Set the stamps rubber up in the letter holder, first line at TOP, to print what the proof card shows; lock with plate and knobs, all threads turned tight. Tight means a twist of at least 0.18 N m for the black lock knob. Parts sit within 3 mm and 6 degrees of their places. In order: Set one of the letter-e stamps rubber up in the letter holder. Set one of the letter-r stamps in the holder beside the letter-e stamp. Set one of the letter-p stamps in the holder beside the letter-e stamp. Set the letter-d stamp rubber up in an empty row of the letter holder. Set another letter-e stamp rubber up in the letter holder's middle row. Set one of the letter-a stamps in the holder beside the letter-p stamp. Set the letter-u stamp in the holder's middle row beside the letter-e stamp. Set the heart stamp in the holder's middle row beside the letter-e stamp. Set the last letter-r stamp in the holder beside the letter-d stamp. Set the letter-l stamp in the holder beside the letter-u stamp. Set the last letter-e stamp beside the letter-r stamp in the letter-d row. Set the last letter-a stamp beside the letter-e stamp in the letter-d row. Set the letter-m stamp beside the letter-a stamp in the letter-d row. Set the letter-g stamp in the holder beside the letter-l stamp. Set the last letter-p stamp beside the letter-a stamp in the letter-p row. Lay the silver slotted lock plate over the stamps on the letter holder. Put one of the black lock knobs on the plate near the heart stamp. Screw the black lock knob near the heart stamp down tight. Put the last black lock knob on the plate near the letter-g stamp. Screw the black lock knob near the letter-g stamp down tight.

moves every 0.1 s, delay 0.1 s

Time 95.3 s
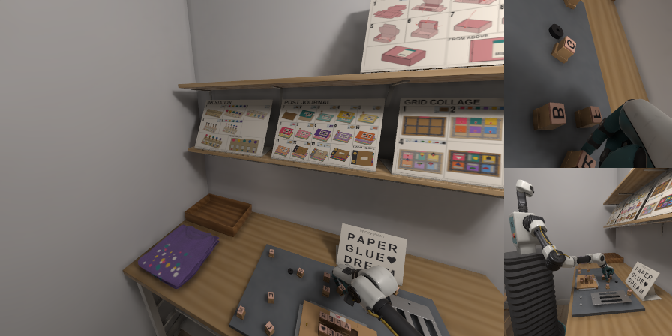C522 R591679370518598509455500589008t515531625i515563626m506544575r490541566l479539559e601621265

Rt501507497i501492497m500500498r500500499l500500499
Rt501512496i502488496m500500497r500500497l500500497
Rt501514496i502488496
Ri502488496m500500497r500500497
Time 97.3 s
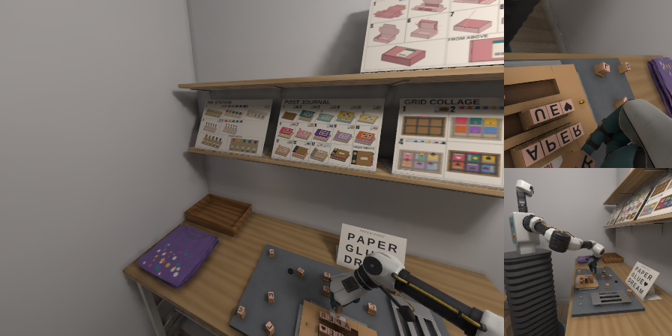C522 R573665342499597523407507465007t516532624i516562625m507545563r490542556l478541551e617592270

R492499454500451498500
R495499457500456499500
R497504466500467499500
R498512479500481499500
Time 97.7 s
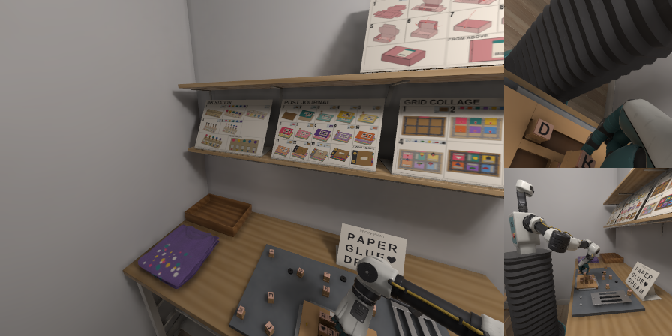C522 R570665323487597519450510414007t516532624i516562625m507545563r490542556l478541551e618593268

R498516491500492500500
R499515497
R499510500
hold
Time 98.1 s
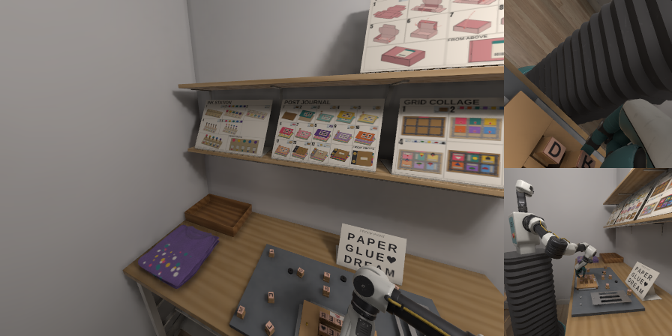C522 R570672319485597518460510409007t516532624i516562625m507545563r490542556l478541551e614603265

hold
hold
hold
R501500499
R503501498
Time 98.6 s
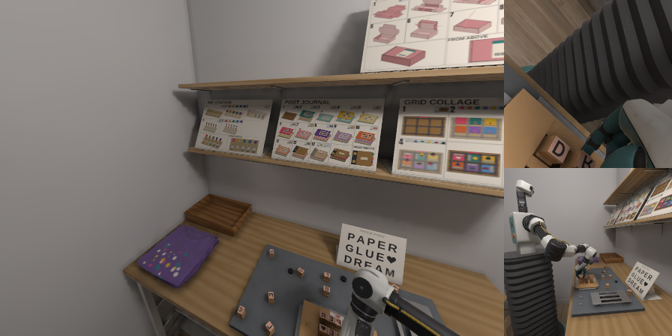C522 R570672319485597518460510409007t516532624i516562625m507545563r490542556l478541551e614603265

R504502498499500500500
R502502498
R499503498
R498503497
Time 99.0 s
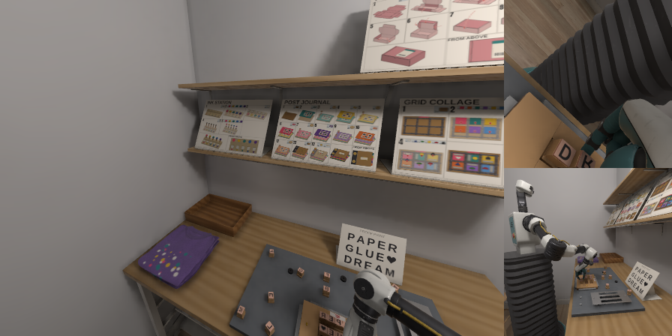C522 R571674318485597517460509409007t516532624i516562625m507545563r490542556l478541551e614603264

R499503499498500501500
R500502502495500502500
R500503503494500503500
R499503503495500502500
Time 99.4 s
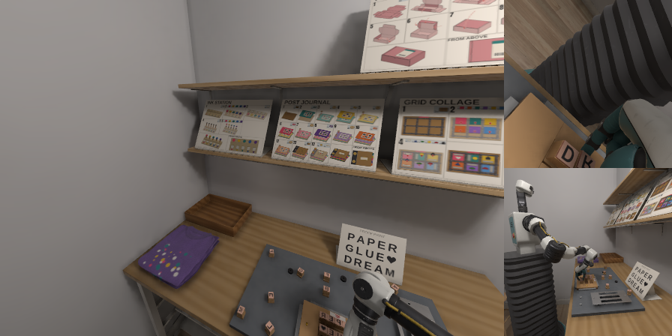C522 R571675318483598512460504409007t515532624i516562625m507545563r490542556l478541551e610609264

R499502501497500501500
R499500500
hold
hold
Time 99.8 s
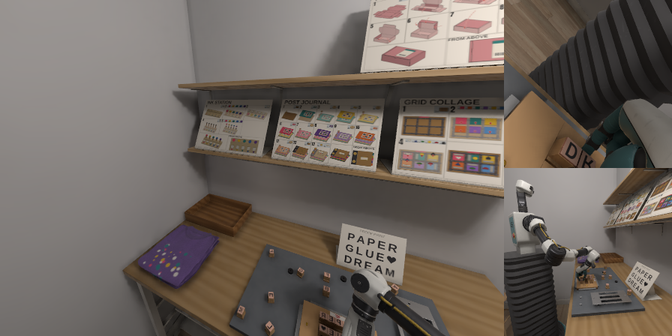C522 R572676319481598509460500409007t515532624i516562625m507545563r490542556l478541551e608612265

Rt501507498i500493498
R498500499t500501500i500499500
Rt500498500i500502500
Rt500496500i500504500
R499498500
R499496500
